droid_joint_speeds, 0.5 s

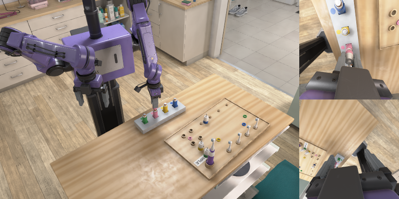R joints 152 28 46 94 109 104 -137, 475 -159 366, 0 0 -100, -57 -82 0, 94. L joints 163 -10 14 133 19 -33 91, 366 163 128, 1 0 -100, 97 -24 0, 25. Torso joints 787. Base. Camera 1244 -270 1004, -69 32 -65, 46 89 -5

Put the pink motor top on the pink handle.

[0.00, 0.00, 0.00, 0.00, 0.00, 0.00, 0.00, 0.00, -0.05, -0.01, -0.01, -0.01, -0.01, 0.05, -0.02, 1.00, 0.000, 0.000, 0.000, 0.000]
